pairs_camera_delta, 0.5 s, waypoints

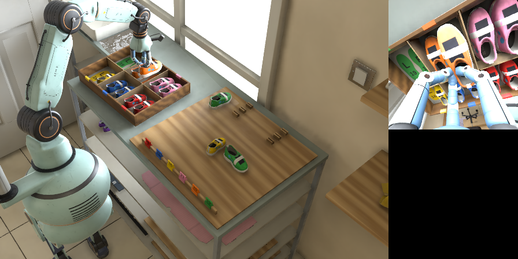R -225 -289 1982, -1 69 73, -19 71 -68, 2, tips 0 -8 146, 11 6 146, -6 2 146. Base. Camera 2144, 1 -70 -71

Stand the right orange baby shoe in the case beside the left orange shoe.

position x=+1 y=+20 z=+21 rotation rx=+1.4 ry=+0.0 rz=-0.7 grip=-2 thumb thumb_x=+0 thumb_y=+6 thumb_z=-3 index index_x=-9 index_y=-5 index_z=-5 middle middle_x=+9 middle_y=-4 middle_z=-5 | base forward=+0 left=+0 turn_left=+0.0
